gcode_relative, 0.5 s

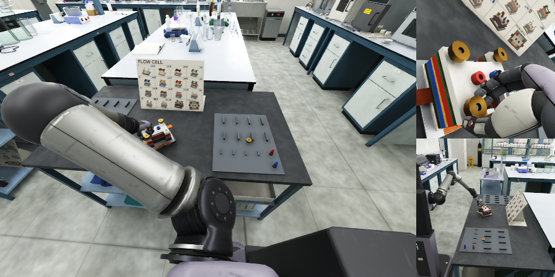R 378 -514 98, 0 0 -100, -34 -94 0, 22, tips 13 21 105, 20 57 105, 6 55 106, -9 34 55. Base. Head -86 49. Camera 56 -80 604, 5 -66 -75, -100 -7 0

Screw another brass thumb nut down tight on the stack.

G91 G1 X-0.1 Y-0.7 Z0.3 A0.0 B0.0 C0.0 S2.9
M100 (thumb) 2.0 25.8 -7.8
M100 (index) -1.1 -13.5 -2.7
M100 (middle) -0.9 -6.8 -4.8
M100 (ring) 0.0 -0.1 -2.7
